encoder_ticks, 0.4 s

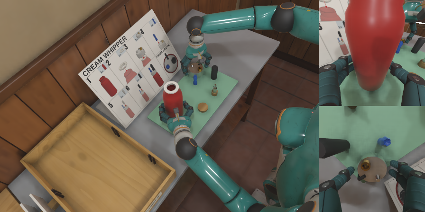R joints 82 38 -67 56 80 -83 -21, 604 -192 45, 0 0 -100, 58 82 0, 81, tips 0 -49 146, 12 49 147, -12 48 147. L joints 21 -3 -1 103 -141 52 -132, 551 38 66, 72 -61 -33, -65 -76 0, 69, tips 0 43 145, 12 -43 147, -12 -44 147. Torso joints 467. Base. Camera 187 417 892, 42 -35 -84, -77 -63 -12
2978,2479,1288,2684,2955,1109,1812,81,0,-49,146,12,49,147,-12,48,147,2286,2009,2039,3217,441,2643,545,69,0,43,145,12,-43,147,-12,-44,147,467,0,0,2048

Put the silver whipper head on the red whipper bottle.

2970,2476,1287,2683,2950,1117,1812,70,0,-45,146,12,43,147,-12,39,147,2285,2009,2039,3218,442,2643,545,55,0,11,138,12,-17,142,-12,-18,143,467,0,0,2048
